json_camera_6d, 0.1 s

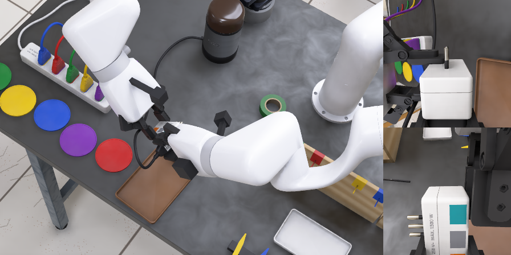R -76 -7 1347, 53 72 45, -60 69 -40, 34. L -44 40 1296, -60 -9 80, 50 74 46, 35. Camera 1313, 7 -47 -88
{"right": {"position": [-0.076, -0.007, 1.347], "rotation": [0.604, 0.058, -0.795, -0.599, 0.691, -0.404], "gripper": 0.034}, "left": {"position": [-0.044, 0.040, 1.296], "rotation": [0.624, -0.673, 0.398, 0.501, 0.735, 0.457], "gripper": 0.035}}

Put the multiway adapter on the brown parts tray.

{"right": {"position": [-0.088, -0.001, 1.341], "rotation": [0.584, 0.086, -0.807, -0.639, 0.662, -0.391], "gripper": 0.015}, "left": {"position": [-0.042, 0.026, 1.305], "rotation": [0.653, -0.661, 0.371, 0.490, 0.742, 0.458], "gripper": 0.015}}
